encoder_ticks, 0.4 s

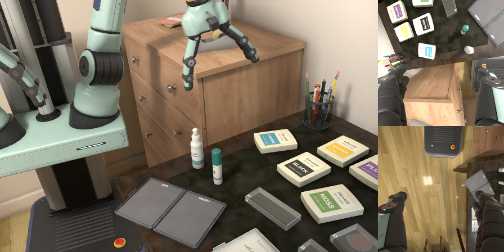R joints -34 30 4 70 -55 113 -88, 532 2 339, 0 0 -100, 0 100 0, 152, tips 0 -92 177, 15 90 178, -15 90 178. L joints 23 -4 7 104 -59 88 57, 412 510 266, -1 24 -97, 0 -97 -24, 152, tips 0 92 177, 15 -91 178, -15 -91 178. Torso joints 353. Camera 1187 211 589, -83 22 -51, 30 95 -9
1656,2390,2092,2845,1424,3335,1047,152,0,-92,177,15,90,178,-15,90,178,2306,2003,2132,3228,1374,3045,2698,152,0,92,177,15,-91,178,-15,-91,178,353

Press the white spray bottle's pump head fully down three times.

1656,2390,2092,2845,1424,3336,1047,152,0,-92,177,15,90,178,-15,90,178,2274,2047,2175,3307,1247,2984,2899,152,0,92,177,15,-91,178,-15,-91,178,353
